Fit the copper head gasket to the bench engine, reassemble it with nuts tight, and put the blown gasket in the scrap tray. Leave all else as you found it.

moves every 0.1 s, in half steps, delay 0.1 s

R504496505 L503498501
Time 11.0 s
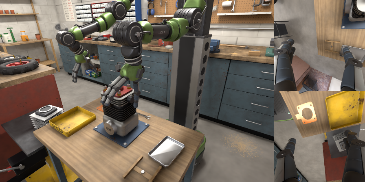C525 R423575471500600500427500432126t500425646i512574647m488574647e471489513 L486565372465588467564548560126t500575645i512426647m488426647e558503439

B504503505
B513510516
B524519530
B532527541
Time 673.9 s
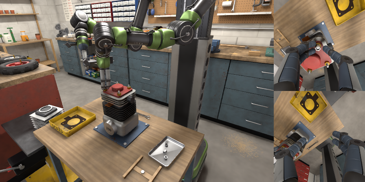C525 R431554458500600500472500596070t500455645i512543647m488543646e494535514 L461568419495600496460501592019t500518645i512483647m488482646e550515438

L499498498506360498500
L499498498506368500500m500501500
L499498498504404500500
L500498500
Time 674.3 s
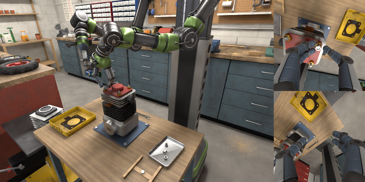C525 R431554458500600500472500596070t500455645i512543647m488543646e494535514 L461568419500600497408501538019t500518645i512483647m488482647e557522443

hold
hold
hold
hold
L506498498503458501500t500496500i500505500m500505500
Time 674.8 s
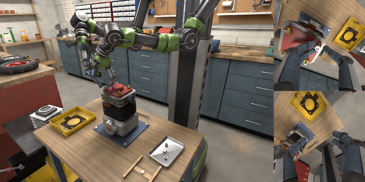C525 R431554458500600500472500596070t500455645i512543647m488543646e494535514 L460568419500600498403500524019t500518645i512483647m488482646e558523445

L506498498504422500500
L504498498503422501500t500496500i500505500
L502498499t500496500i500506500m500505500
L503498501501484502500t500496500i500505500m500505500
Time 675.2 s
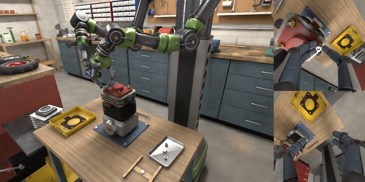C525 R431554458500600500472500596070t500455645i512543647m488543646e494535514 L461568418501600500400500494011t500515645i512487647m488487646e559525447

L504500500500508500500t500496500i500503499m500505500
L503500503498550501500t500496500i500500499m500505500
L502500504496594500500t500501500m500505500
L502500506494628500500t500498499i500503499m500502499
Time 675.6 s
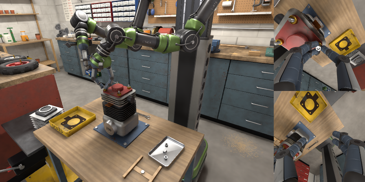C525 R431554458500600500472500596070t500455645i512543647m488543646e494535514 L461568418500600500400500494004t500511646i512489647m488491647e560525447

L504498505493642503500t500492497i500508498m500504498
L504496505494646507500t500487494i500511496m500506497
L506496504497648508500t500487494i500512496m500506497
L508496503499648507500t500487494i500512495m500506497
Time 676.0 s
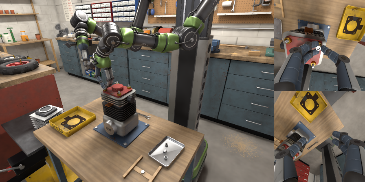C525 R431554458500600500472500596070t500455645i512543647m488543646e494535514 L461568419498600496422501563001t500511645i512490647m488494646e556521442

L507496501499648507500t500489495
L508496499501648508500
L507494497503640507500
L506494500504602505500
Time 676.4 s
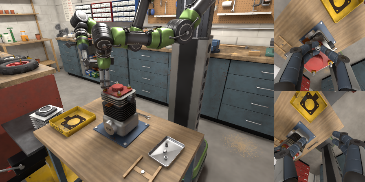C525 R431554458500600500472500596070t500455645i512543647m488543646e494535514 L462568419492600498494501600000t500510645i512491647m488495645e547512437

L504494500
L503494501500522500500
hold
hold
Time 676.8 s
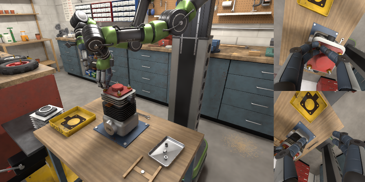C525 R431554458500600500472500596070t500455645i512543647m488543646e494535514 L462568419490599505537499593000t500510645i512491647m488494645e541503434

hold
hold
L503496501500496500500t500494498i500507498m500503499
L503496501498492501500t500499500i500501500m500501500
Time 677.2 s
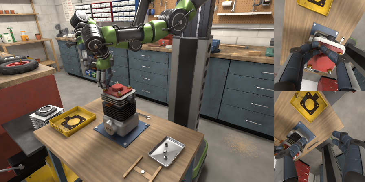C525 R431554458500600500472500596070t500455645i512543647m488543646e494535514 L462568419491599504538500592000t500510645i512490647m488494646e540503434

L503496501498480501500t500501500i500499500m500499500
L501496502500464500500t500502500i500498500m500497500
L499498503499432498500t500504499i500496499m500496499
L499498503500400496500t500507500i500493500m500492500
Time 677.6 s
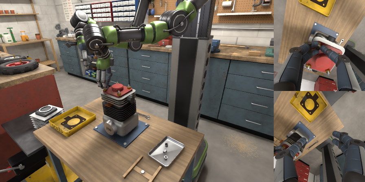C525 R431554458500600500472500596070t500455645i512543647m488543646e494535514 L462568419490600503530500596004t500511645i512489647m488492646e542505435

L500500504500374494500i500494499m500491500
L500498504502364495500m500491501
L499498503505360496500i500499500m500496501
L500498500505360496500m500499500
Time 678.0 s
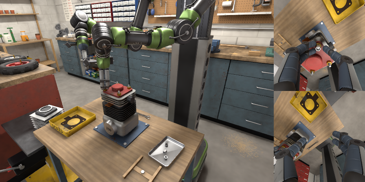C525 R431554458500600500472500596070t500455645i512543647m488543646e494535514 L461568419494600497469501595018t500518645i512483646m488483646e550515438

L499498498506360498500m500501500
L499498498506368498500
L499498498504404500500
hold
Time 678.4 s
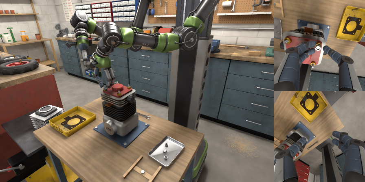C525 R431554458500600500472500596070t500455645i512543647m488543646e494535514 L461568419499600497411501546019t500518645i512482647m488482647e557522443

L503498501
hold
hold
hold
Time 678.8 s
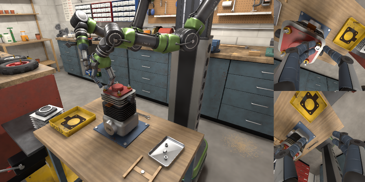C525 R431554458500600500472500596070t500455645i512543647m488543646e494535514 L460568419500600498403500524019t500518645i512482647m488482647e559524445

L504498498503458501500t500496500i500505500m500505500
L506500498504422500500
L504498498504422500500t500496500i500506500m500505500
L502498499t500496500i500506500m500505500
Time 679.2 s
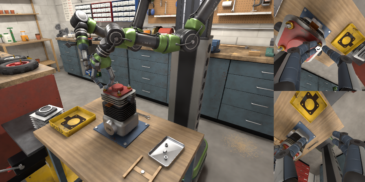C525 R431554458500600500472500596070t500455645i512543647m488543646e494535514 L461568418500600500400500500012t500515645i512486647m488486647e559524446

L502498499501484502500t500496500i500506500m500505500
L503500501498508501500t500496500i500501499m500505500
L503500503496550502500t500496500i500500499m500505500
L502498506494594500500t500501500m500506499
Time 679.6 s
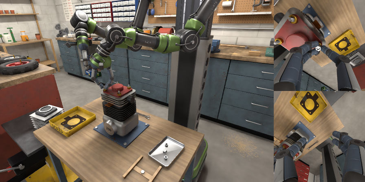C525 R431554458500600500472500596070t500455645i512543647m488543646e494535514 L461568418500600500401500490004t500511645i512489647m488490647e560525447

L504498505494628500500t500496498i500506498m500503498
L504498505494642502500t500491496i500510497m500505497
L503496503496646506500t500486494i500513496m500506497
L506496504497648508500m500505498
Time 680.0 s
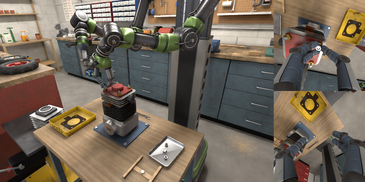C525 R431554458500600500472500596070t500455645i512543647m488543646e494535514 L461568419499600496416501554002t500511645i512490647m488494645e557522443

L508496503497648508500i500512495
L507496501499648507500m500505498
L508496499500648506500i500512495
L507496497502640506500
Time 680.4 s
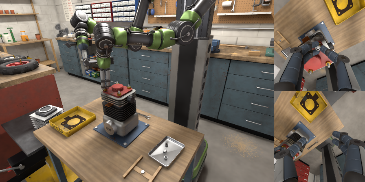C525 R431554458500600500472500596070t500455645i512543647m488543646e494535514 L462568419492600498483501599000t500510645i512491647m488494645e550515438

L506494500502602506500
L504494500502558504500
hold
L503496501500506500500
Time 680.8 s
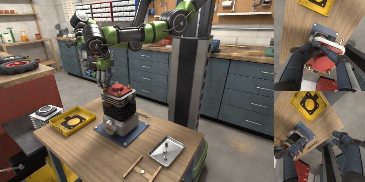C525 R431554458500600500472500596070t500455645i512543647m488543646e494535514 L462568419490599504537500593000t500510645i512491647m488494646e541504434

hold
hold
hold
L503496501500496500500t500494497i500506497m500503499
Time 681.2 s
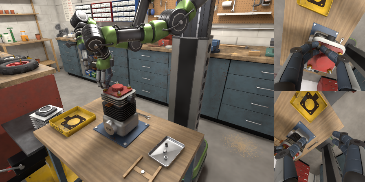C525 R431554458500600500472500596070t500455645i512543647m488543646e494535514 L462568419490599504538500593000t500510645i512490647m488494646e540503434

L501496502500492500500t500501500i500501500m500501500
L501496502498482501500t500502500i500499500m500499500
L501498502498466501500t500503500i500497500m500497500
L500498504499432498500t500503500i500496500m500496500
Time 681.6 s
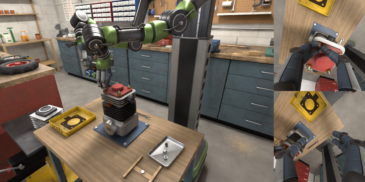C525 R431554458500600500472500596070t500455645i512543647m488543646e494535514 L462568419490599503533500595004t500512645i512489648m488493646e541503434

L500498504500398496500t500506500i500492499m500491500
L497498503501374493500i500494499m500490500
L499498503502364495500i500497499m500491500
L498498501504360494500i500499500m500496500
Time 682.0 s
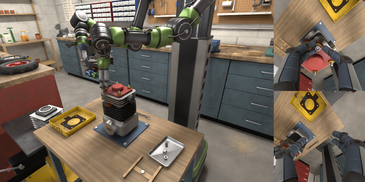C525 R431554458500600500472500596070t500455645i512543647m488543646e494535514 L461568419493600498479501598017t500517645i512483647m488484646e548512437

L500498500505360496500m500500501
L499498498506360498500
L499498498506368500500
L499498498504404500500m500501500
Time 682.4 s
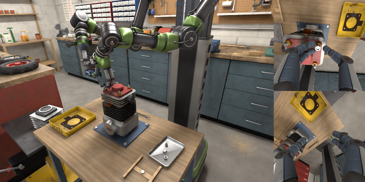C525 R431554458500600500472500596070t500455645i512543647m488543646e494535514 L461568419499600497416501554019t500518645i512482647m488482647e556521442

L500498500503446501500
hold
hold
hold
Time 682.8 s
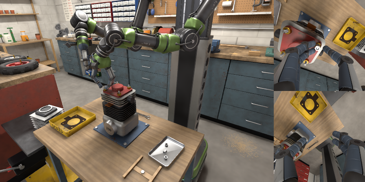C525 R431554458500600500472500596070t500455645i512543647m488543646e494535514 L460568419499600498403500524019t500518645i512482647m488482647e559524445

hold
L506498500502460499500t500496501i500505500m500506500
L506498498504424500500
L506498498504424500500t500496500i500505500m500506500
Lt500494500i500505500m500506500
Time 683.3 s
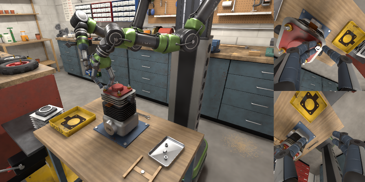C525 R431554458500600500472500596070t500455645i512543647m488543646e494535514 L461568418500600499400500507013t500515646i512485647m488486647e559524446

Lt500494500i500505500m500506500
L503498501498508501500t500495500i500505500m500506500
L503500501496550500500t500497499i500502499m500503499
L503500503494594500500t500493496i500505497m500505497
